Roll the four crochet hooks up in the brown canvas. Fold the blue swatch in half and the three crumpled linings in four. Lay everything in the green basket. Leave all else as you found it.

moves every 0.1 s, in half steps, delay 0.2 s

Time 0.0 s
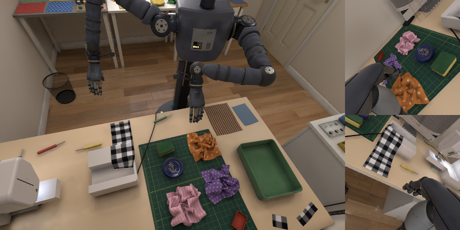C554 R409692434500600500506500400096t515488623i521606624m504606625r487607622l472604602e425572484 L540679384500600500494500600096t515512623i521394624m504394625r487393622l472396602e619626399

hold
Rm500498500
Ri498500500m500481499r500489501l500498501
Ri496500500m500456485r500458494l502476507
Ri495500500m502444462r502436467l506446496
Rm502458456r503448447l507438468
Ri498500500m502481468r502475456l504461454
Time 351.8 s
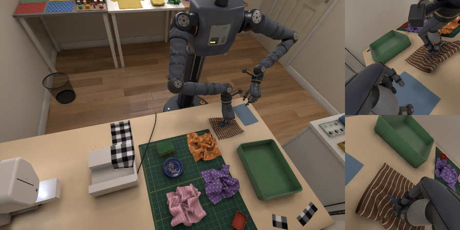C554 R607725403500600500530500405000t514539625i522551626m504550626r488547622l472549609e520665417 L644713436480596483502518598025t515481624i515425625m506457574r490460566l478461560e710641517

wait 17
Rt502520493i498489496m501495498
Rt502521492i498488495
R500500500
R500498500m500495497
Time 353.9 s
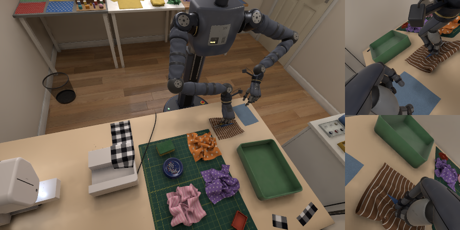C554 R607725403500600500530500405000t514539625i521550626m504550626r488547622l472549609e520665417 L644713436480596483502518598025t515481624i515425625m506457574r490460566l478461560e710641517

R498492501
R498486501
R499482503
R499482507
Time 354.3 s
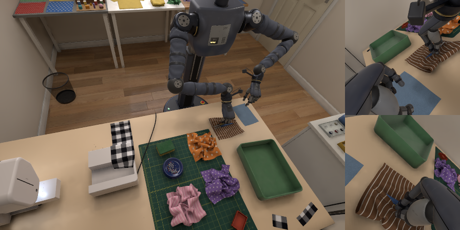C554 R607724403500600500530500405000t514539625i521550625m504550625r488547622l472549609e519665417 L644713435480596483502518598025t515481624i515425625m506457574r490460566l478461560e710641517

R497482508
R497482508
R497482508
R497482511
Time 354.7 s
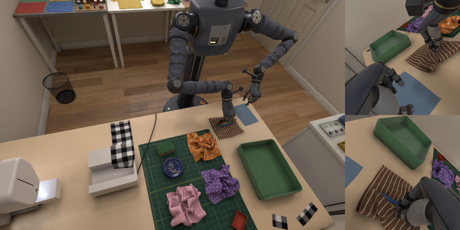C554 R607720405500600500530500405000t514539625i521550625m503550625r488547622l472549609e519664417 L644713435480596483502518598025t515481624i515425625m506457574r490460566l478461560e711641517

R496484513503500501500
R497488515
R495490516504500503500
R496492518504500503500
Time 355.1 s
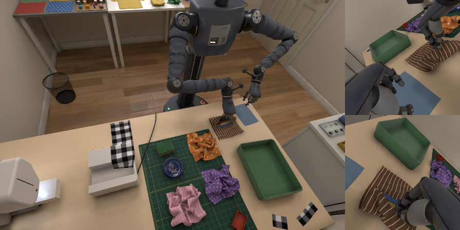C554 R606716407500600501530501405000t514539625i521550625m503550625r488547622l472549609e518663416 L644713435480596483502518598025t515481624i515425625m506457574r490460566l478461560e711641517

R496496518503500501500
R495500521504500500500e500498500
R494502519505500502500
R494502519
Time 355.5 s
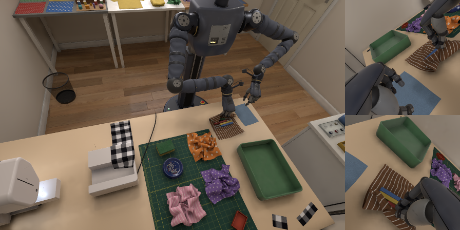C554 R605715411499600504530504405000t514539625i521550625m503550625r488547622l472549609e518664416 L644713435480596483502518598025t515481624i515425625m506457574r490460566l478461560e710641517

R496504518503500501500
R496504513
R498502510
R498502505501500502500
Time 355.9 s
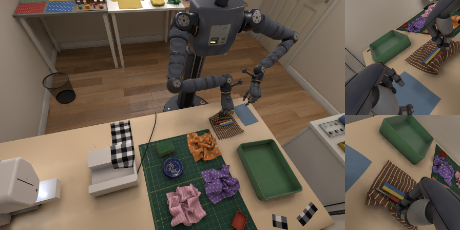C554 R604716415498600506530506405000t514539625i521550625m503550625r488547622l472549609e518664417 L644713435480596483502518598025t515481624i515425625m506457574r490460566l478461560e710641517

hold
hold
hold
hold
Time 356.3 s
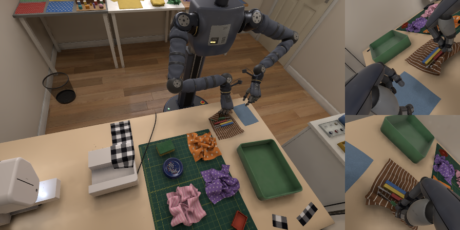C554 R604716416497600506530507405000t514539625i521550625m503550625r488547622l472549609e518665417 L644713435480596483502518598025t515481624i515425625m506457574r490460566l478461560e710641517

hold
hold
R499500503
R498502505
R497504511502500499500
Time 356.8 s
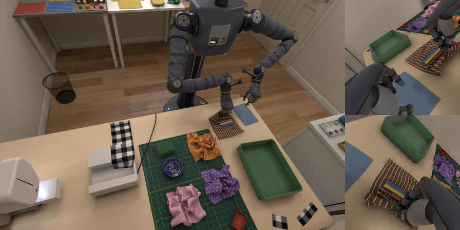C554 R604716416497600506530507405000t514539625i521550625m503550625r488547622l472549609e518665417 L644713435480596483502518598025t515481624i515425625m506457574r490460566l478461560e710641517

R498506513
R496508513
R495510516
R495512516503500501500
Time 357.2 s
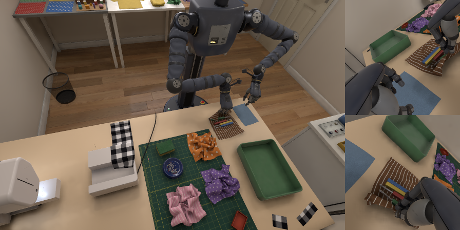C554 R603718418498600507530507405000t514539625i521550625m503550625r488547622l472549609e518666418 L644713435480596483502518598025t515481624i515425625m506457574r490460566l478461560e710641517

R495512516
R496512513
R496512513
R497512515503500501500
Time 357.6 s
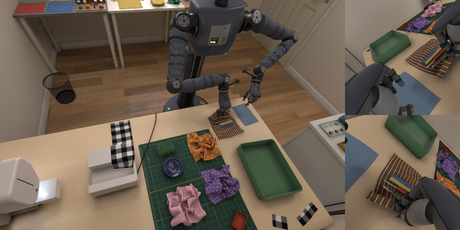C554 R602720422498600508530509405000t514539625i521550625m503550625r488547622l472549609e518668419 L644713435480596483502518598025t515481624i515425625m506457574r490460566l478461560e710641517

R497514515
R496514513
R497514511e501502502
R496514513
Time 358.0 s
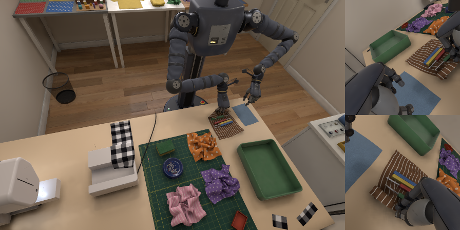C554 R602723425497600509530510405000t514539625i521550625m503550625r488547622l472549609e517669421 L644713435480596483502518598025t515481624i515425625m506457574r490460566l478461560e710641517

R498514513501500502500
R498514513
R497512508
R497508506
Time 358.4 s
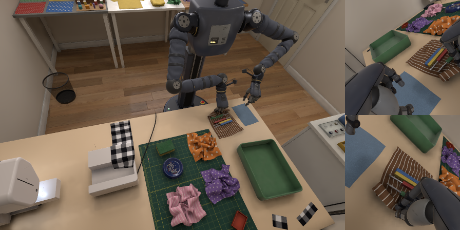C554 R601726427496599510530510405000t514539625i521550625m503550625r488547622l472549609e518671422 L644713435480596483502518598025t515481624i515425625m506457574r490460566l478461560e710641517

R497504504
hold
hold
Rt503521492
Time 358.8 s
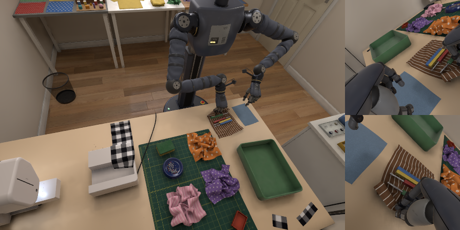C554 R601727428496599510530510405000t514539625i521550625m503550625r488547622l472549609e517671422 L644713435480596483502518598025t515481624i515425625m506457574r490460566l478461560e710641517

Rt502514495i500495498m501500499r499505500l500504501
Rt501501498i500506500m500508500r499512501l500508500
Rt501491499i500511501m500513500r500515501l501513500
Rt501489499i500514499m500513500r501510500l500512500
Rt501489500i500512499r501508499l500508500
Rt500495500i500506499l500506500
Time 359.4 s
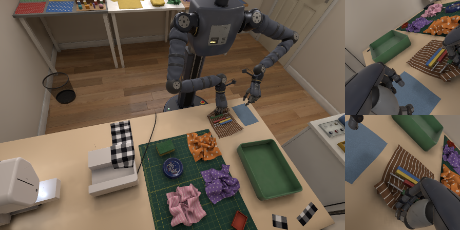C554 R601727428496599510530510405012t515533624i521559626m504561625r487560622l472561609e517671422 L644713435480596483502518598025t515481624i515425625m506457574r490460566l478461560e710641517

Rt500499500i500501500
hold
hold
hold
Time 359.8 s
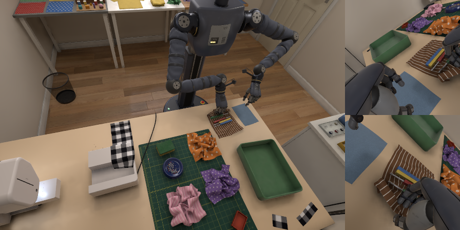C554 R601727428496599510530510405021t515529624i521564625m504565625r488565621l472567609e517671422 L644713435480596483502518598025t515481624i515425625m506457574r490460566l478461560e710641517

hold
hold
R500496500
R500492500499500498500
R500488500
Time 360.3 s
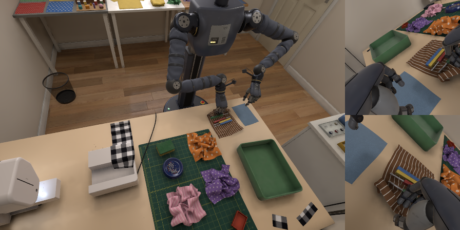C554 R601727428496599510530510405021t515529624i521564625m504565625r488565621l472567609e517671422 L644713435480596483502518598025t515481624i515425625m506457574r490460566l478461560e710641517

R500482500497500499500
R501476497496500500500
R500474496495500498500
R498476492
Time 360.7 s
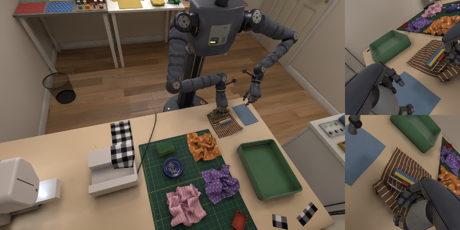C554 R601723428497600508530508405021t515529624i521564625m504565625r488565621l472567609e517670422 L644713435480596483502518598025t515481624i515425625m506457574r490460566l478461560e710641517

R499476489497500499500
R499478485495500498500e498484488
R497482481495500498500
R497490477495500498500
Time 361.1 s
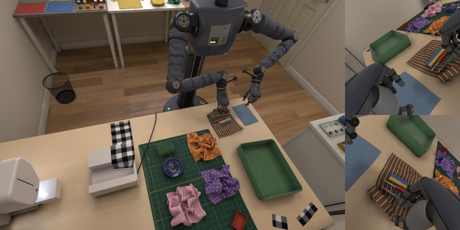C554 R601718425499600504530505405021t515529624i521564625m504565625r488565621l472567609e517668420 L644713435480596483502518598025t515481624i515425625m506457574r490460566l478461560e710641517

R498496474495500498500
R497498472494500497500
R498500474494500497500
R497500477495500498500
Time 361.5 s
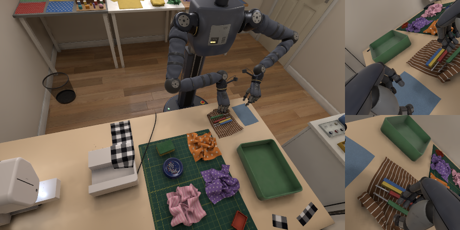C554 R600717420500600500530500405021t515529624i521564625m504565625r488565621l472567609e515666419 L644713435480596483502518598025t515481624i515425625m506457574r490460566l478461560e710641517

R499500480496500500500
R499500485
R499500489497500499500
hold
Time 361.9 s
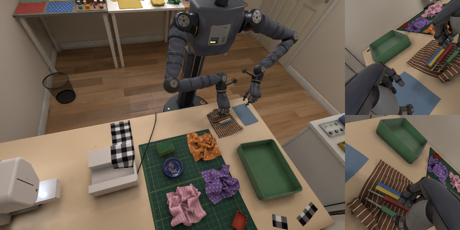C554 R600717415501600497530497405021t515529624i521564625m504565625r488565621l472567609e514665418 L644713435480596483502518598025t515481624i515425625m506457574r490460566l478461560e710641517

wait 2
R498502501t500503500m500499500l500499500
R498506501t501507498i500497499m500498499
R496510500t500502500i500499500m500499500
R495514498500498500500t500498500
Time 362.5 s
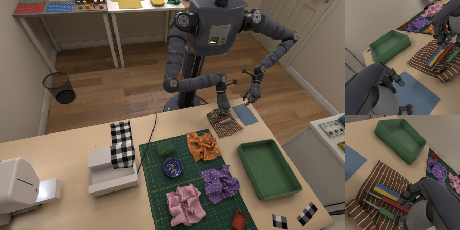C554 R599717415501600496530496405019t515530624i521564625m504564625r488565621l472567609e513665418 L644713435480596483502518598025t515481624i515425625m506457574r490460566l478461560e710641517

R495516498i500501501
R495520498500498500500
R495522498500498500500t500499501e493500499
R495522498500498500500
